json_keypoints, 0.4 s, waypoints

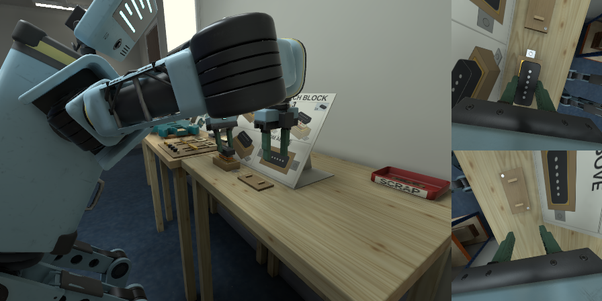R 469 -404 114, 1 -1 -100, 99 -16 1, 51. L 499 -149 73, -4 -25 -97, -99 16 0, 35. Base. Camera 23 -746 285, 60 75 -28, 78 -63 -3
{"right": {"points": [468.6, -402.8, 233.9, 434.4, -398.1, 113.6, 504.5, -409.5, 114.2]}, "left": {"points": [503.8, -119.0, 189.3, 472.4, -144.5, 73.1, 526.5, -153.3, 73.3]}, "base": [0.0, 0.0, 0.000]}

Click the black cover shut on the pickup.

{"right": {"points": [466.9, -403.3, 234.6, 433.4, -398.3, 114.1, 503.6, -409.4, 115.1]}, "left": {"points": [504.5, -119.5, 179.4, 489.6, -147.3, 63.2, 509.3, -150.6, 63.2]}}
